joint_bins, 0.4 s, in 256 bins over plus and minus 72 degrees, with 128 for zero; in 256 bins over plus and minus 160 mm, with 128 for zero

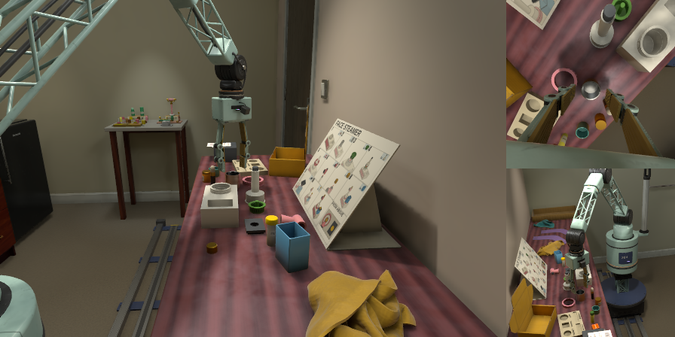R joints 32 42 88 0 50 -62, 753 -458 95, 0 0 -100, -50 86 0, 79. Torso joints 21. Base. Camera -388 -441 423, 95 -8 -29, -8 -100 0

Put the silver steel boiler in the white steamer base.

128 130 129 128 125 128 115 128 128 128 128
